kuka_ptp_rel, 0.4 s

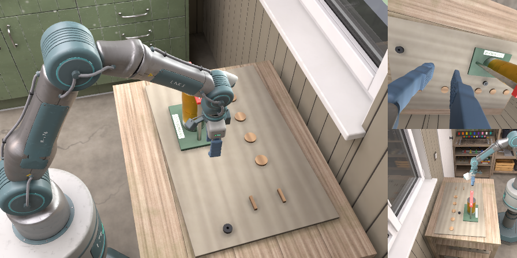R joints -18 24 104 10 50 6, 526 196 216, 0 14 -99, -10 99 14, 40. Torso joints 200. Base. Camera 439 -571 1182, 3 64 -77, 100 -4 0

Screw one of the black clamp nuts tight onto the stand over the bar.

PTP_REL {A1 7.31, A2 4.11, A3 1.93, A4 -3.18, A5 -2.78, A6 -34.78}
